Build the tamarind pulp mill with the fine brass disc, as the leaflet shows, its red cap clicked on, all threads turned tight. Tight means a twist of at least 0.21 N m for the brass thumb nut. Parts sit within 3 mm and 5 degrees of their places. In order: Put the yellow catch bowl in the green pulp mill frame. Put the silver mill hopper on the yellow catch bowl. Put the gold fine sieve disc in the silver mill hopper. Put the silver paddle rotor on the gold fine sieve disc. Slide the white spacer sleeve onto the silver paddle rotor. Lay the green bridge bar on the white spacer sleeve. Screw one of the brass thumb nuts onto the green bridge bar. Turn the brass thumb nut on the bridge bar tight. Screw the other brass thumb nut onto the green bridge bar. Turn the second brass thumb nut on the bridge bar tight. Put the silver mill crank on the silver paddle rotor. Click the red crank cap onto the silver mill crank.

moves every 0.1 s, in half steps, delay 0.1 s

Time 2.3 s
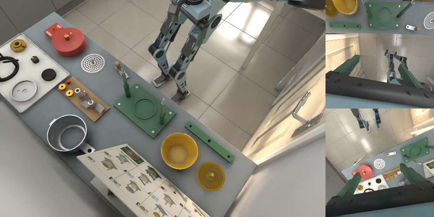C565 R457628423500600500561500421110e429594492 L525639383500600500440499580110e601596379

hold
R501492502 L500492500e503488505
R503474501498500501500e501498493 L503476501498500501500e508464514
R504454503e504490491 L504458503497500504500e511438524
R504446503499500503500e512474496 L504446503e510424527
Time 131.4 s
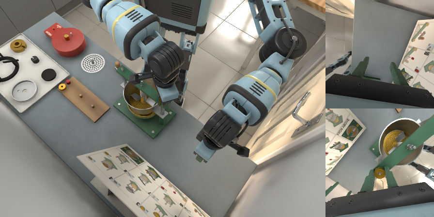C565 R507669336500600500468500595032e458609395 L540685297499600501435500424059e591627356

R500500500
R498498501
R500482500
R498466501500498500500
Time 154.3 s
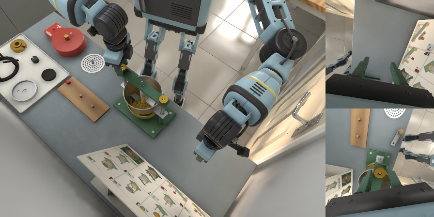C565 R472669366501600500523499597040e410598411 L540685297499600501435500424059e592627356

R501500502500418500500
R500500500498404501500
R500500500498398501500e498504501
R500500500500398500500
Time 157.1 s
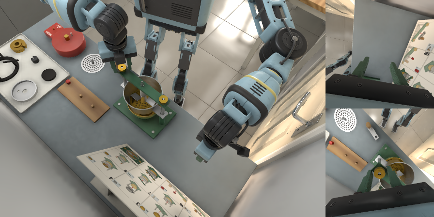C565 R472669367501600501595499532040e408609411 L540685297499600501435500424059e591627356

R500500500500474500500
R500502500
hold
hold
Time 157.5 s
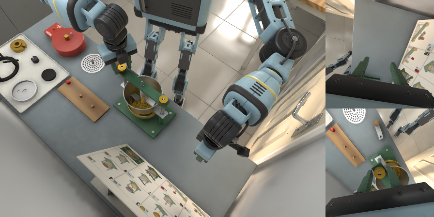C565 R472669367501600501587499548040e408610411 L540685297499600501435500424059e591627356

R500500500500502500460
hold
hold
hold
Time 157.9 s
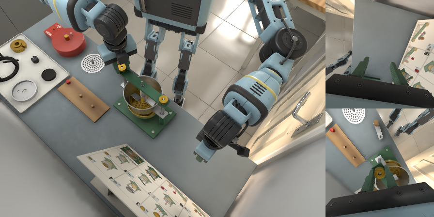C565 R471669366501600501588499548027e408610411 L540685297499600501435500424059e591627356

hold
R500500500500518500500
R500500500500544500500e500492500
R500500500500570500500
R501500502500590500500
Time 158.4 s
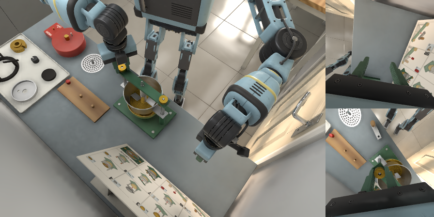C565 R471669366501600500594499533027e408609411 L540685297499600501435500424059e591627356

R501500502500598500500
R501500502502602499500
R501500502502602499500e502490499
R501500502502602499500
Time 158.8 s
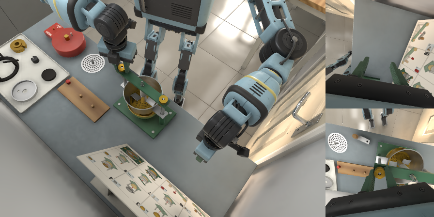C565 R471669366501600500593499463027e408609411 L540685297499600501435500424059e591627356

R501500502502602499500
R503498501502602499500
R503498501502602499500
R503498501502602499500
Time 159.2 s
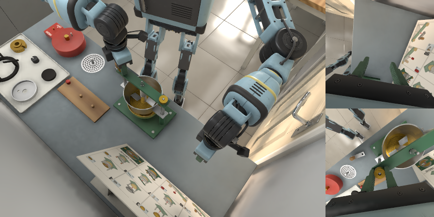C565 R471669367501600500540500408027e408607411 L540685297499600501435500424059e592627356

R503498501502602499500e501490502
R502498499502602499500
R502498499502602499500
R502498499502602499500
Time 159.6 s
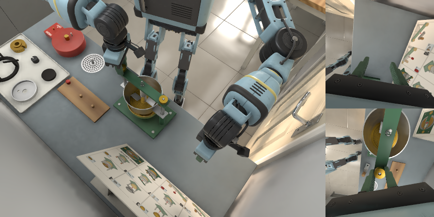C565 R471669367501600500464500407027e408606411 L540685297499600500435499424059e591627356

R502498499502602499500e500490500
R502498499501602497500
R502498499501602497500
R502498499502602499500
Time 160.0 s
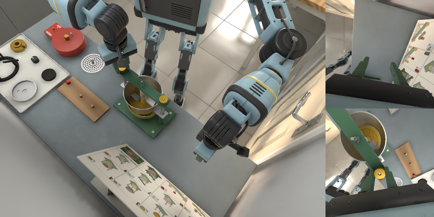C565 R471669367501600500409501459027e408604411 L540685297499600501435500424059e592627356

R502498499502602499500
R502498499502602499500e501486502
R502498499502602499500
R502498499500602500500
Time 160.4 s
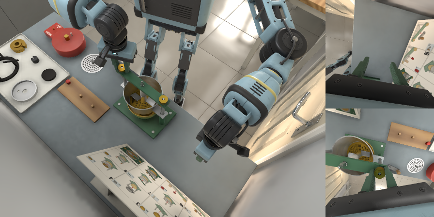C565 R471669367501600500406501534027e409603411 L540685297499600501435500424059e592627356

R500498500500602500500
R500498500502602499500
R500498500502604499500e503486501
R500498500502602499500
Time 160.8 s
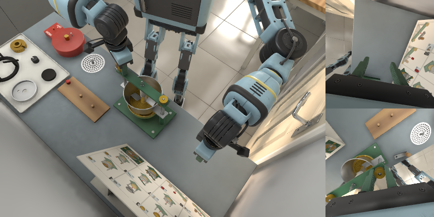C565 R472669367501600500457500590027e409601411 L540685297499600501435500424059e592627356

R500498500502586499500
R500498500500566500500
R500498500500540500500
hold
